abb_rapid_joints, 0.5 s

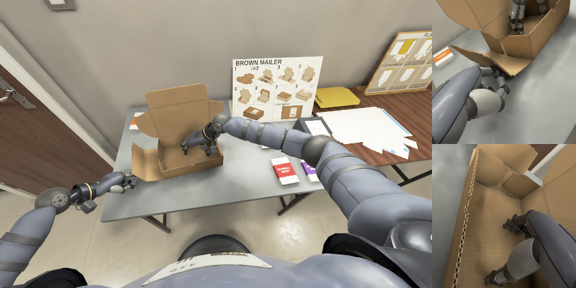R joints 56 20 -78 80 74 -49 -25, 524 35 16, 1 0 -100, 23 97 0, 88, tips 15 -3 125, 21 98 126, 4 101 124, -13 100 122, -27 98 106. L joints -25 48 6 114 75 -48 -18, 379 292 16, -3 -32 -95, -90 42 -11, 0, tips 33 -78 94, 26 -107 122, 6 -41 64, -10 -37 59, -22 -37 55. Torso joints 726. Base. Head -6 54. Camera 120 -7 628, 59 -6 -81, -11 -99 0
T_ROB_R: MoveAbsJ [56.4,20.3,-78.2,79.6,73.8,-48.8,-25.3], vmax, fine, tool0;
T_ROB_R: g_MoveTo 88.0;
T_ROB_R: Set_thumb [14.8,-3.5,125.0];
T_ROB_R: Set_index [20.7,98.1,125.7];
T_ROB_R: Set_middle [3.5,100.8,124.0];
T_ROB_R: Set_ring [-12.6,99.7,121.5];
T_ROB_R: Set_little [-27.4,98.0,105.6];
T_ROB_L: MoveAbsJ [-24.5,48.4,5.6,114.2,75.2,-47.9,-17.6], vmax, fine, tool0;
T_ROB_L: g_MoveTo 0.0;
T_ROB_L: Set_thumb [32.6,-78.2,94.4];
T_ROB_L: Set_index [26.4,-107.2,122.0];
T_ROB_L: Set_middle [5.5,-40.6,63.7];
T_ROB_L: Set_ring [-9.7,-37.4,58.9];
T_ROB_L: Set_little [-21.6,-37.0,54.8];
Set_torso [726.1];
Set_base [0.0,0.0,0.0];
Set_head [-6.1,53.9];

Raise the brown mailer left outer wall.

T_ROB_R: MoveAbsJ [55.9,20.0,-78.6,78.3,74.3,-49.2,-26.3], vmax, fine, tool0;
T_ROB_R: g_MoveTo 88.5;
T_ROB_R: Set_thumb [14.5,-4.5,124.4];
T_ROB_R: Set_index [20.9,98.3,125.7];
T_ROB_R: Set_middle [4.5,99.2,125.3];
T_ROB_R: Set_ring [-12.6,99.8,121.5];
T_ROB_R: Set_little [-27.6,99.4,104.9];
T_ROB_L: MoveAbsJ [-18.4,48.4,1.4,121.8,66.6,-52.5,-4.0], vmax, fine, tool0;
T_ROB_L: Set_thumb [32.6,-78.1,94.4];
T_ROB_L: Set_index [30.6,-111.0,121.2];
T_ROB_L: Set_middle [5.5,-40.6,63.6];
T_ROB_L: Set_ring [-9.7,-37.5,58.8];
T_ROB_L: Set_little [-22.1,-37.2,55.1];
Set_base [0.1,0.0,0.0];
Set_head [-5.9,53.9];
